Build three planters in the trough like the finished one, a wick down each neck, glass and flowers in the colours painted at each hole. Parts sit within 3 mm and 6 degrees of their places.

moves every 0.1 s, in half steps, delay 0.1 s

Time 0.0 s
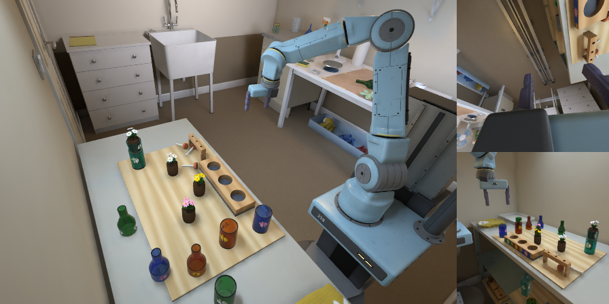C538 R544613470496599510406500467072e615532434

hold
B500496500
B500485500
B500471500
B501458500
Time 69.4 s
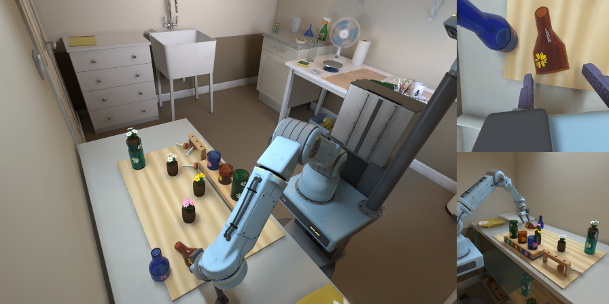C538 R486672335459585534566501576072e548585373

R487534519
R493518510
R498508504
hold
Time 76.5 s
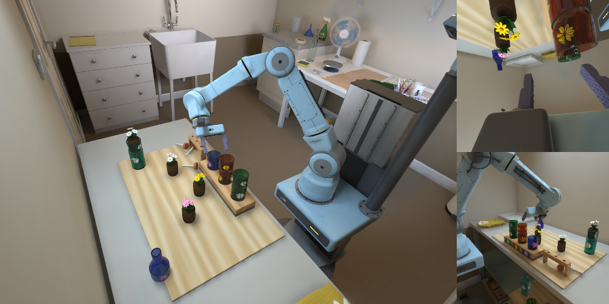C538 R489639423524566429594501533069e548567464

R446512407486504497500e445542484
R450514407486504495500
R452516405484502495500
R452520405484502497500
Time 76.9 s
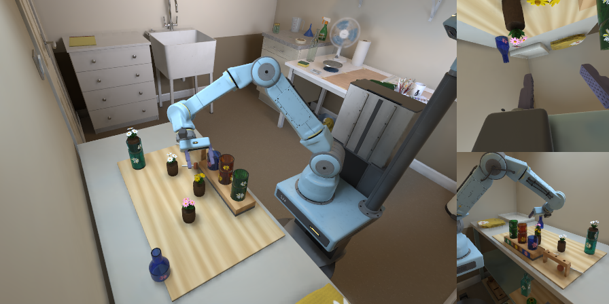C538 R477641404525557422595501531069e536575459

R454522407486504497500
R456524405486504497500
R458526405486504497500
R460528404486504497500
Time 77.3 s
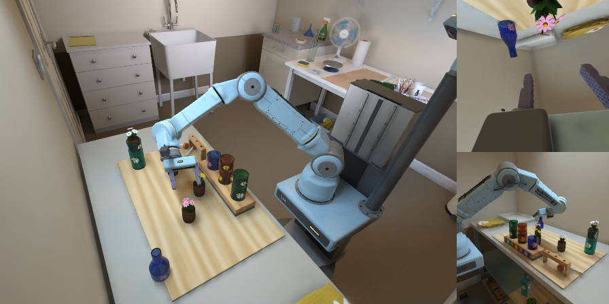C538 R467645383525547416596501529069e524587451

R462530404484504495477
R466534406484504495500
R470536410486504497500
R479532419490502499500e471560458
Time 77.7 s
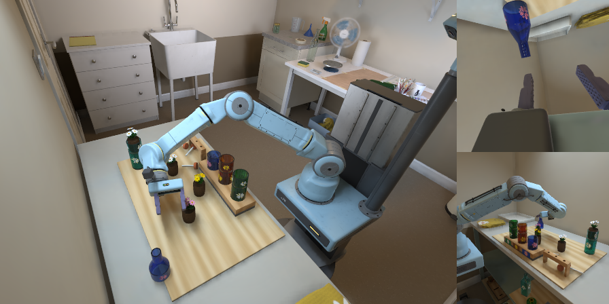C538 R459652363525536410596501527058e514600440

R488530437494502498500
R493524456496502498500
R498516474
R501508488
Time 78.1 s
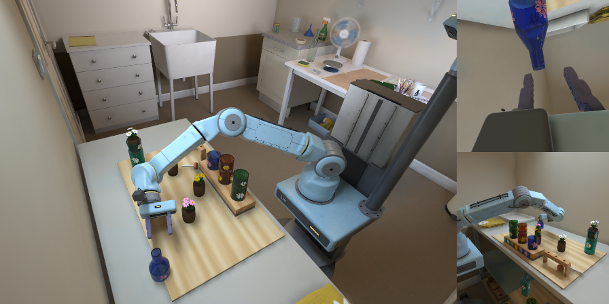C538 R456658348525531408596501526046e509611432

hold
hold
hold
hold
R501508480
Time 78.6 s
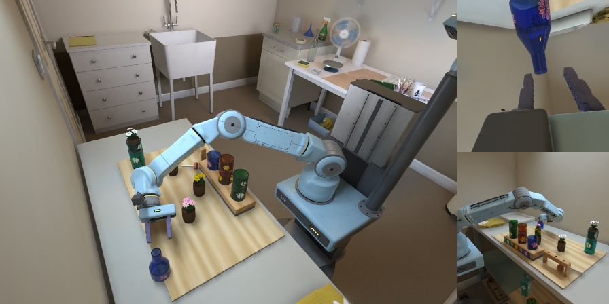C538 R456659347524531408597501526046e509611431

R501516460
R507520451
R511516459
R512510471
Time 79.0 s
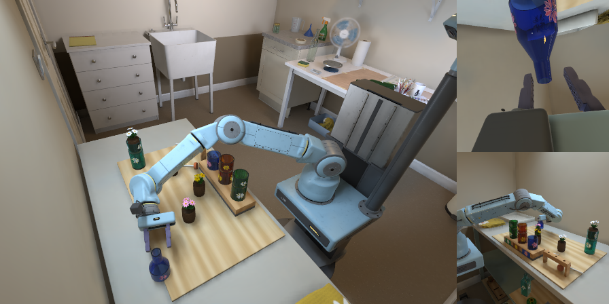C538 R457661340525531408597501526046e508614427

R509506481502500502500
R505502492
hold
R500500500
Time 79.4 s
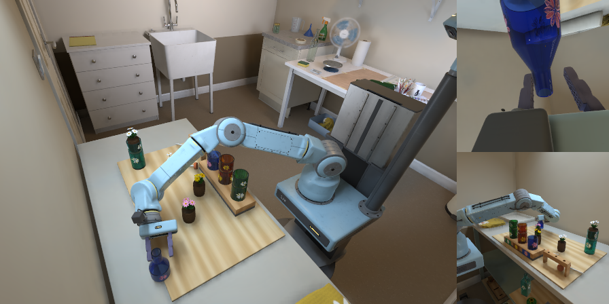C538 R459663335524532408597501526046e509614424

R500500500498500500477
hold
hold
hold
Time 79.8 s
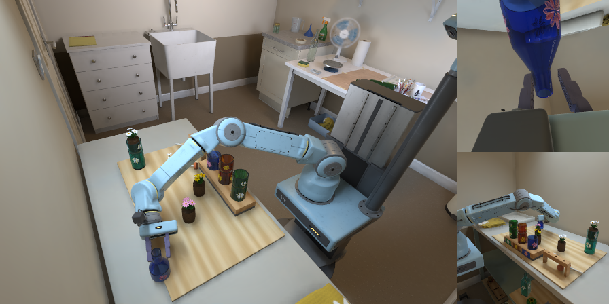C538 R459663335524531408597502526031e509614424

R500500500500500500492
hold
hold
R500500500500500500504
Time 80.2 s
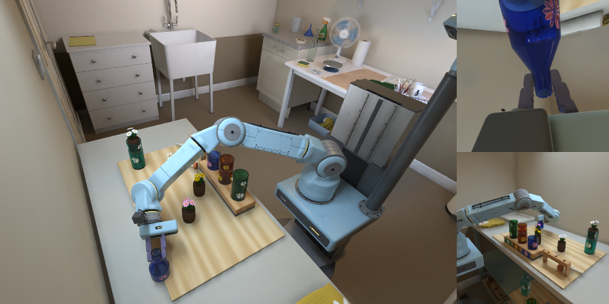C538 R459663335524531408597502526026e509614424

hold
hold
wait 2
R498482500
R498468504504500500500
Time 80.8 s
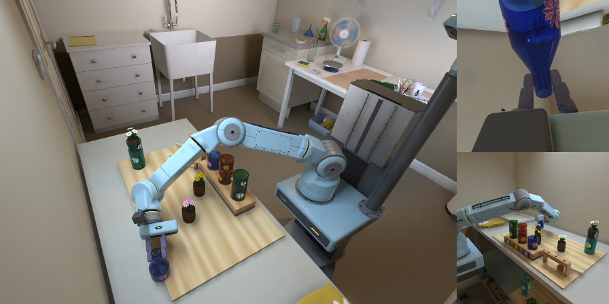C538 R459663335524531408597502526026e509614424

R497462518514502501500
R494470532524504504500
R490480539532502506500
R492494539536502504500
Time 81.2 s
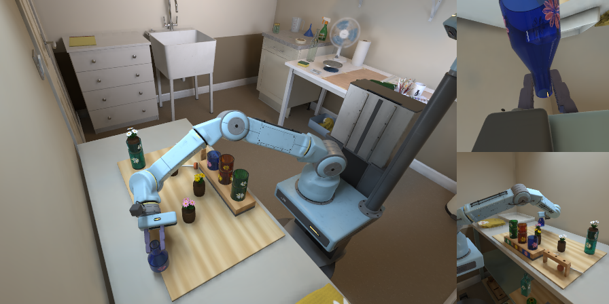C538 R458656339522540411597501525026e512606424

R492500537536504504500
R491500541536504506500
R491504541536504506500
R491506541536504506500
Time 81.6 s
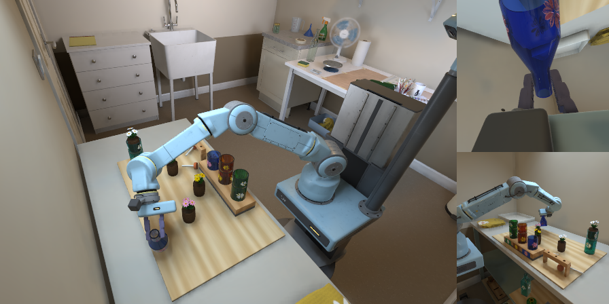C538 R457655348518563425597498522026e516597420

R493506541536504506500
R491508541536504504500
R491510543536504504500
R491510541536502506500
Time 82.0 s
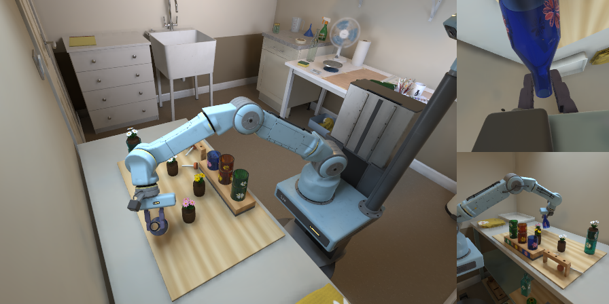C538 R454657357514582444598496518026e520592415

R493510541536504506500
R493512541536504506500
R493514543536504506500
R493514541536504504500
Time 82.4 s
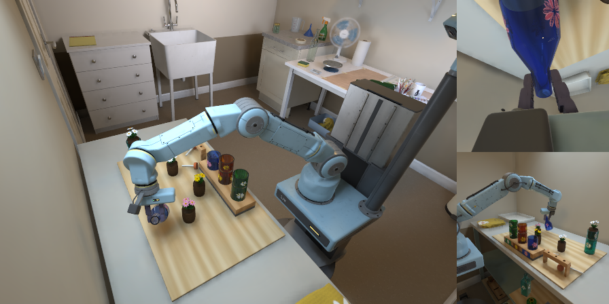C538 R453659366509594468599496514026e522590409

R492516539536504504500
R490516539538504506500
R492518539538504506500
R492518539536502504500
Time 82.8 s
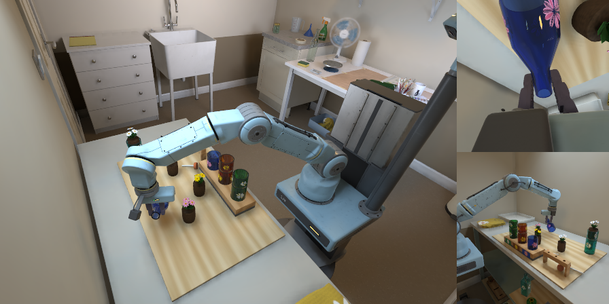C538 R451663375504600494599496510026e523592402

R492520537536502504500
R494522534536504506500
R496524530536504506500
R496528528536504506500e496532468
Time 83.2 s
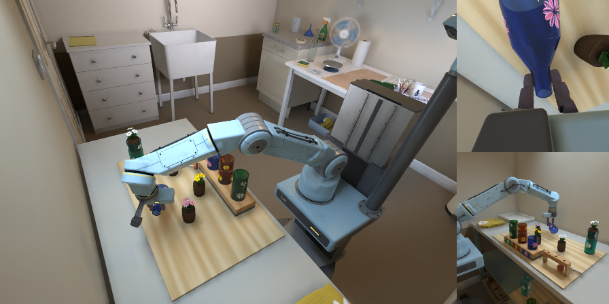C538 R449667383501598521600498507026e524596395

R496532524534504506500
R497534520532502504500
R499542512522502503500
R498548506
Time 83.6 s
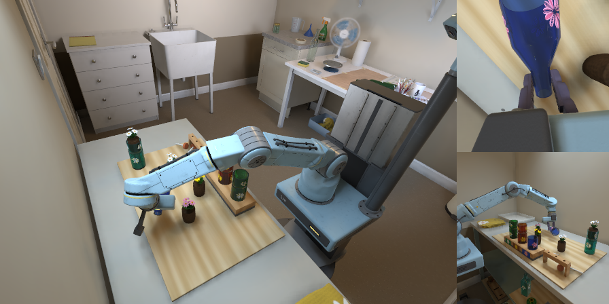C538 R448674388498589545600500504026e523604388

R500538502502500500500
R500522500
hold
R500502500
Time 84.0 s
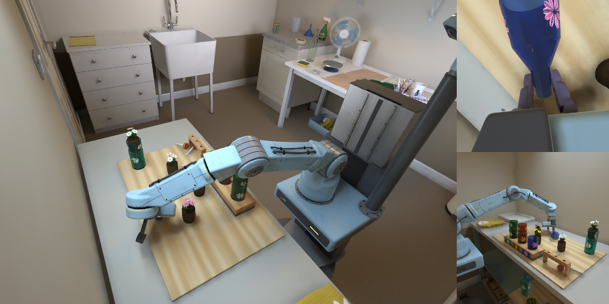C538 R448682389498587549600501503026e522609386

hold
hold
R500500500500500500510
hold
R500500500500500500510
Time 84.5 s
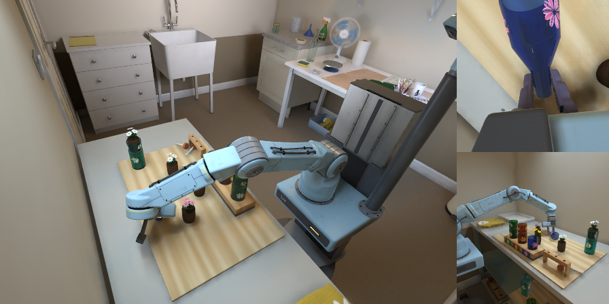C538 R448682389498587549600500503028e522609386

hold
hold
hold
R497486492
R493470484498500500500
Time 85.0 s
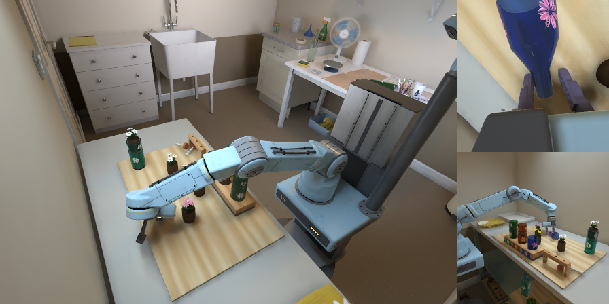C538 R448682389498587549600500503038e522609386

R495454480490500501500
R497446486478500499534
R498450498468500498500
R497464512464500498500
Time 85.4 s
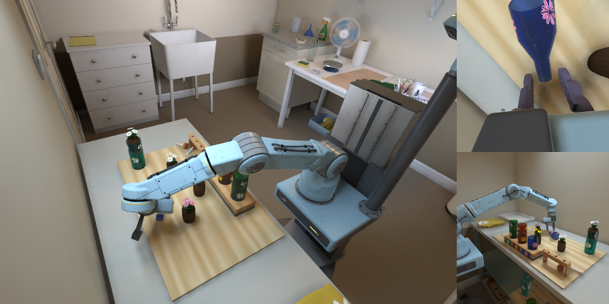C538 R447673385498591542600501504038e523605388

R495474522462498498500
R496480526462498498500
R494484530462500498500
R494488532462500498500
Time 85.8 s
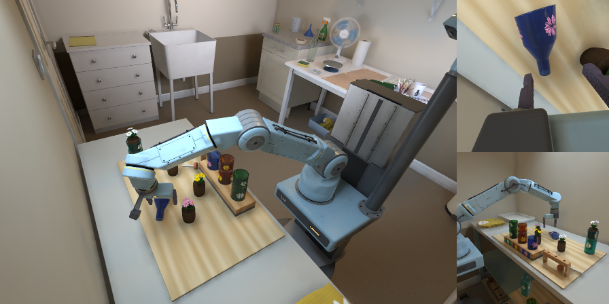C538 R446667389499599516600501504072e522594401

R494490536462498498500
R494492536462498496500
R494496534462500496500
R494498534460500499500
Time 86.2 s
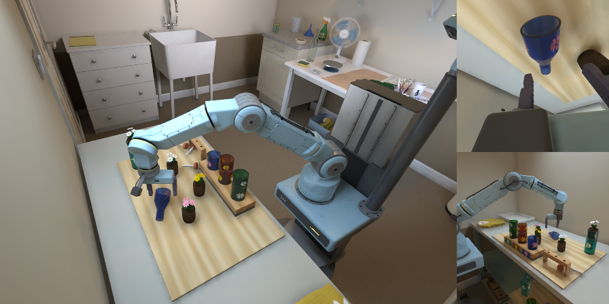C538 R445664397501599487600500505072e521590417

R494498534462498498500
R494500536462498498500
R496504534462500498500
R496508534464500498500
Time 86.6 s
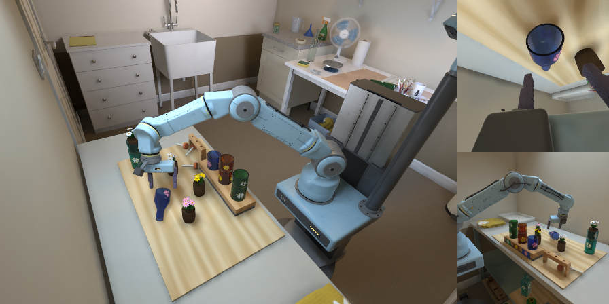C538 R443664404502591460600500506072e519591433

R496508528468498498500
R495510522474498500500
R499514516482500499500
R499518510490500499500
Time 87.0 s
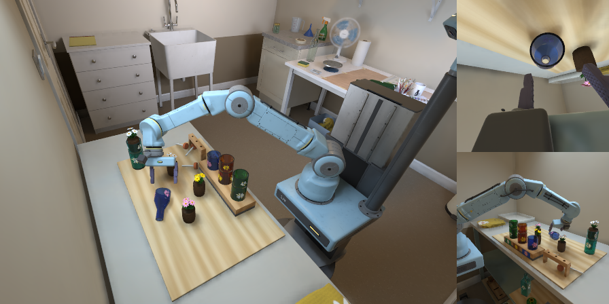C538 R443666411503579439600501507072e517596446

R500512504496500500500
hold
hold
hold
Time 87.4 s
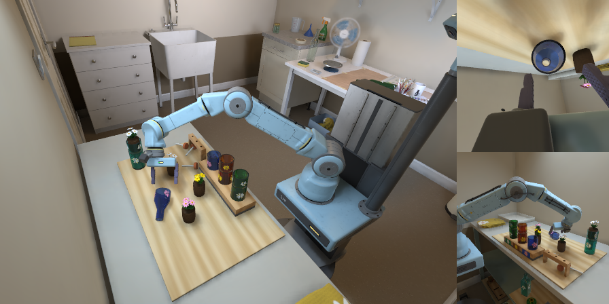C538 R443668412503576435600501506072e516599449

hold
R497518486
R494536470
R498546462e487524491
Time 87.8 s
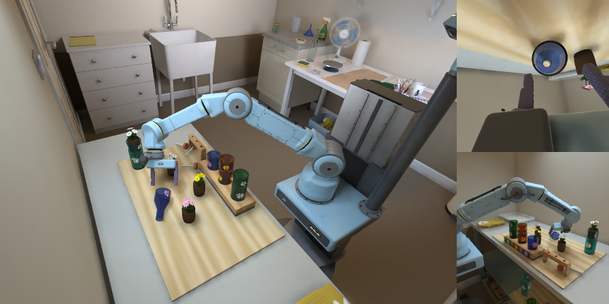C538 R442671410503576435600501506072e516599448

R504540466
R506530476
R505518484
R502506494
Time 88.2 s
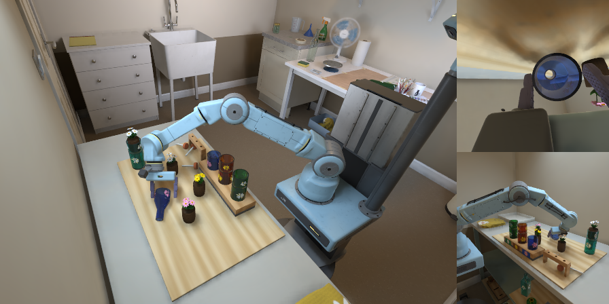C538 R443678403503576436600501506072e513603446

R500502498
hold
R500500500500500500483
hold
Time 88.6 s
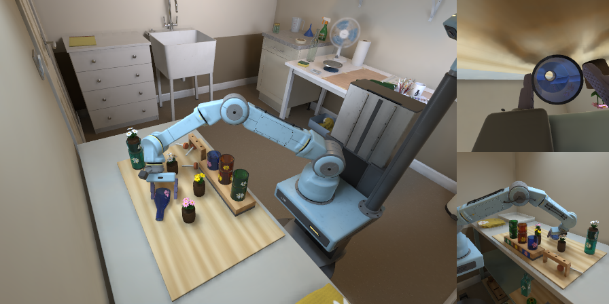C538 R443679403503576436600501506072e513604446

hold
hold
R500500500500500500496
hold
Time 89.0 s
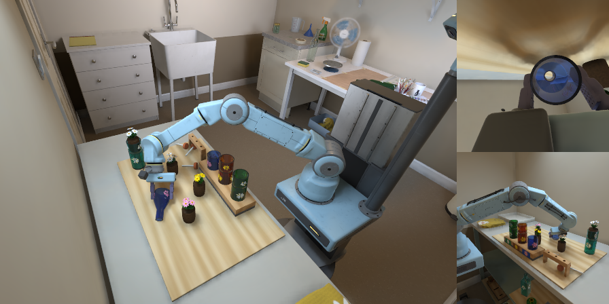C538 R443679403503576436600501506057e513604446

hold
R500482500
R502462502502500502500
R506434506512498503500
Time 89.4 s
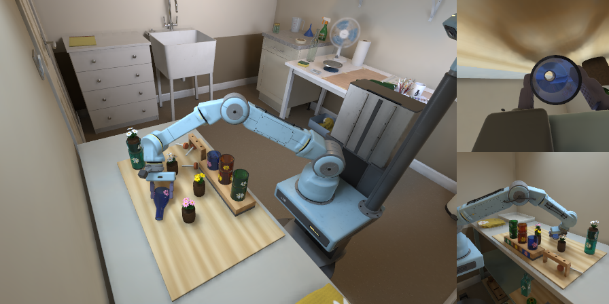C538 R443676403503577436600501506057e514603446

R511420511524498502500
R515416519532500502500
R522424527536500502500
R526430530538498504500
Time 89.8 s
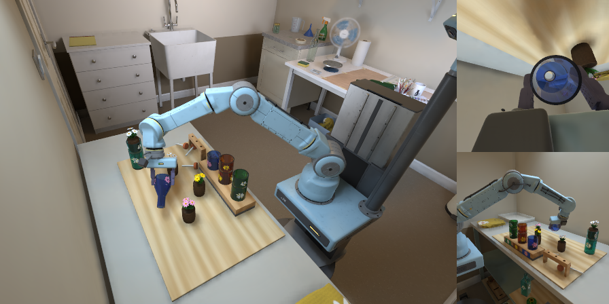C538 R446660406502587451600502507057e520590440

R532434534538498504500
R537438540540498503500
R541442543540498503500
R545446545538498504500
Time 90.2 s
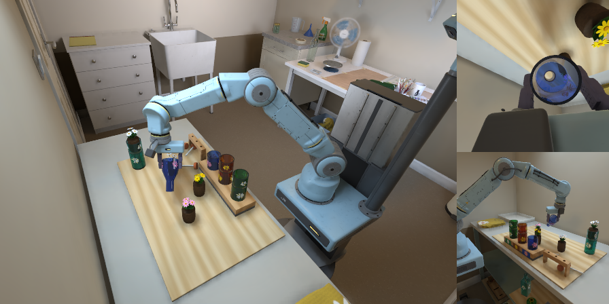C538 R453646414499598478600503509057e530576432

R549450547538498502500
R551454549538498502500
R551458551540498503500
R554462555540498503500e557460486
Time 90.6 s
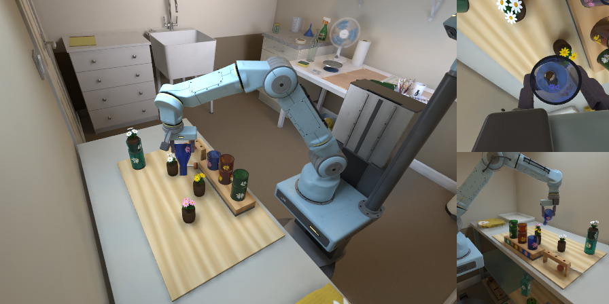C538 R463636424496600506599503512057e542565426

R558466554540498503500
R560472558538498504500
R560480556538498502500
R560490558540498501500
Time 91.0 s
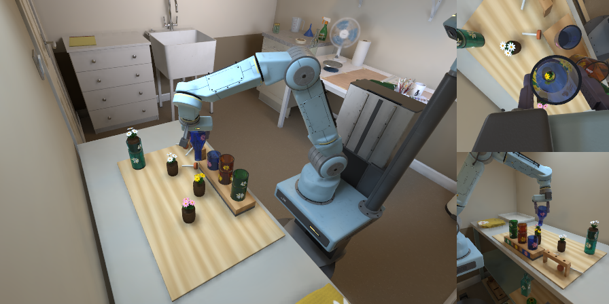C538 R476629437493594534599503514057e555557423

R558500554538498504500
R549518547532500504500
R536532534524500502500
R521536519516498499500
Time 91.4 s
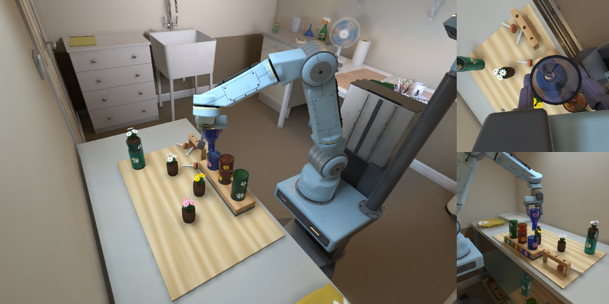C538 R487631447490582557599502515057e564552421

R510528507
R502516502
hold
R500500500
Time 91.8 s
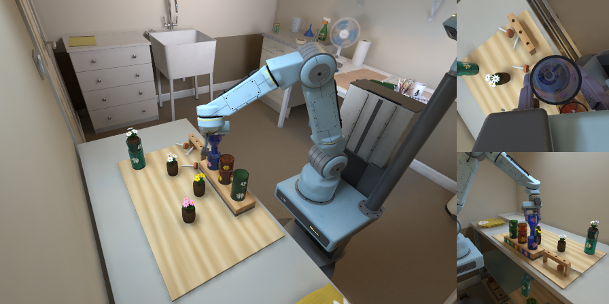C538 R489635449490579560599501516057e563553420

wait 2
R502520500502500502500
R502540498502500504500
R502554498
R502558498
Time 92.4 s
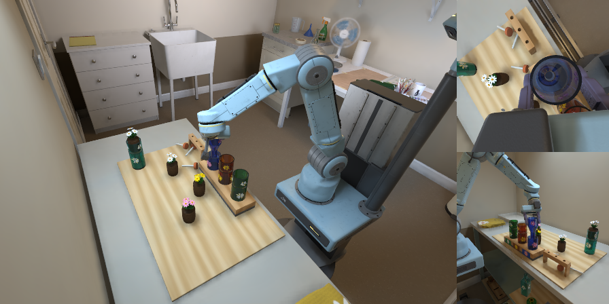C538 R489641449488578561599502516057e561554419

R500556500
R500546500
R502532500
R500520498
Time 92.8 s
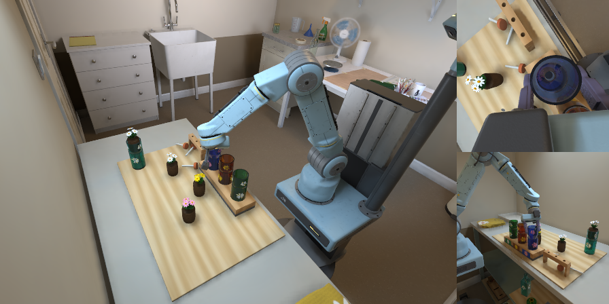C538 R489652449489578561599502516057e555557416

hold
hold
hold
R500502500498500500512
hold
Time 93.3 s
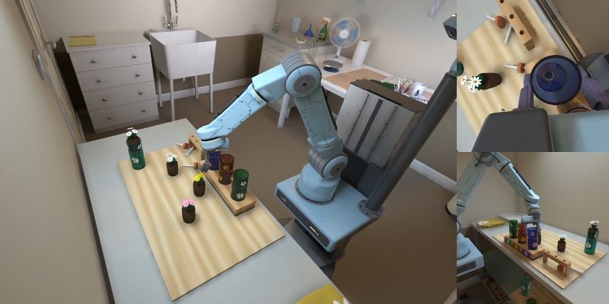C538 R489654449488578561599502516057e554558416

hold
hold
hold
hold
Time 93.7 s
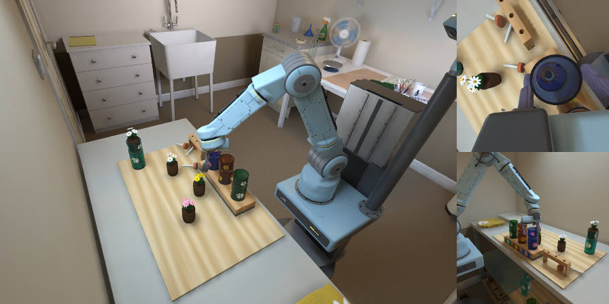C538 R489654449488579561599502516069e554558416

R498498500
R496496496
R497488488
R501474480
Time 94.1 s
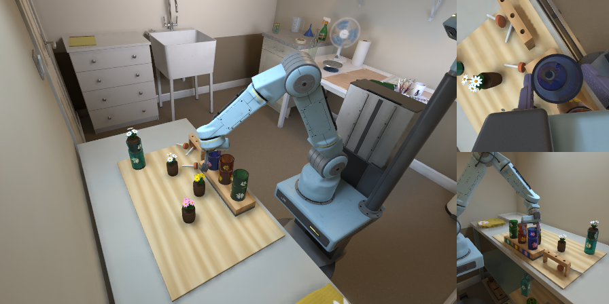C538 R489654448488579561599502516069e554558416

R504448470500504502500
R506428464500508502500
R504424474496516504500
R501434492491528509500
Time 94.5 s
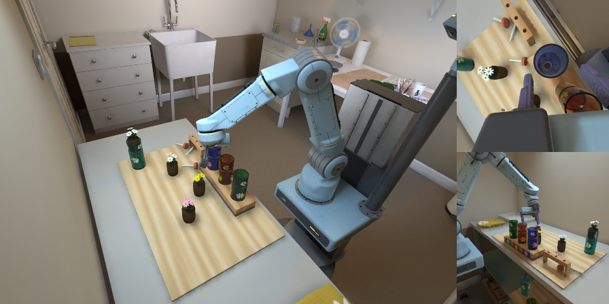C538 R490641441490579561599504512069e560555415

R498442502489534511500
R496448504489534511500e507494518
R494454506489534511500
R493456512489536511500
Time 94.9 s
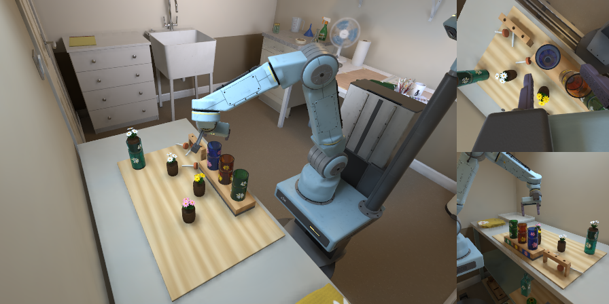C538 R489629442498583555598511487069e564553418

R491458517491534511500
R485464523491534511500
R480484529489534511500
R478504533489534511500
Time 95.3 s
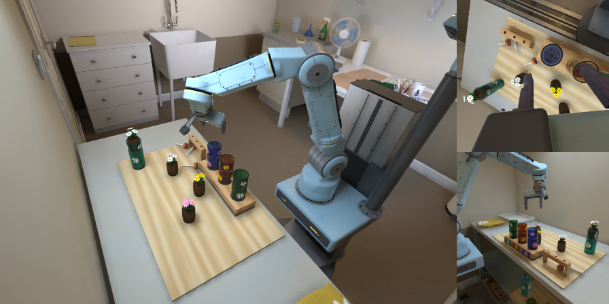C538 R487620446505588548590517460069e563553420

R480522531489534511500
R484534527489534511500
R485542523489534509500
R487544519489534511500
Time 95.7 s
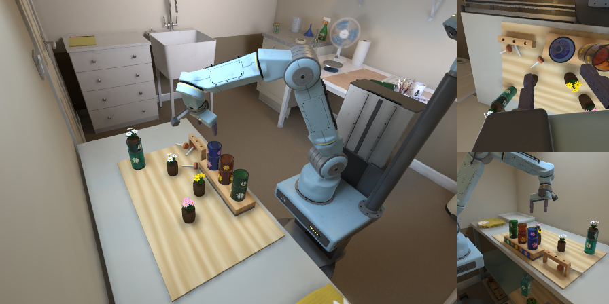C538 R482626452509592538575518437069e556556423

R489546515491534511500
R493546512491534511500
R493548508489534511500
R495550508489534511500
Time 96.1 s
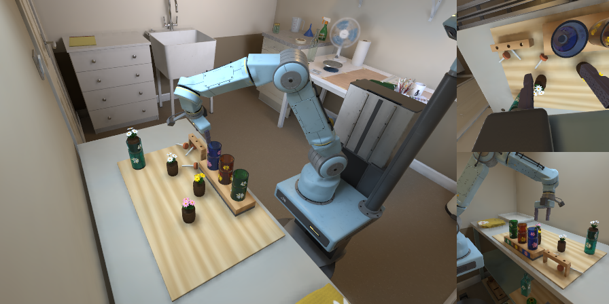C538 R480636455510596528555518418069e550559425

R495550508489534511500
R494548506489532511500
R494548504489534511500
R496550504489534511500
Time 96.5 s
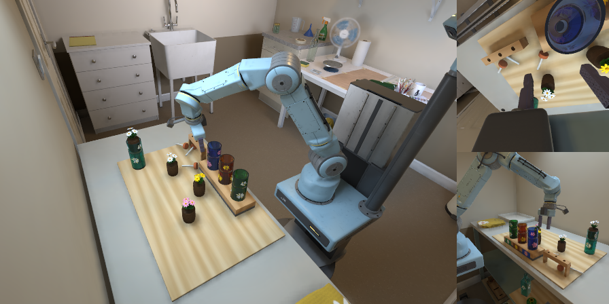C538 R479647457509598517531513406069e545562427

R496550502489534511500
R496548502489534511477e487510517
R496548500491532511500e487510517
R498548500491532511500
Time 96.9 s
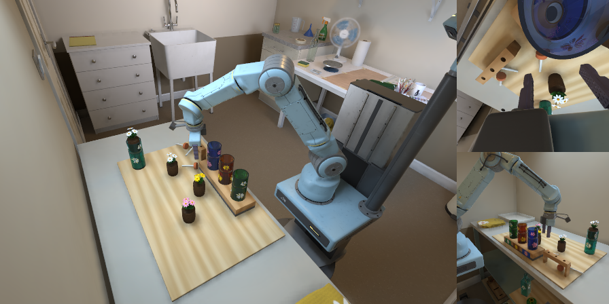C538 R478657457504600507504507400064e542565430

R498548498491528511500
R498546500493522508500
R498538500494512504500
R500528500498504502500
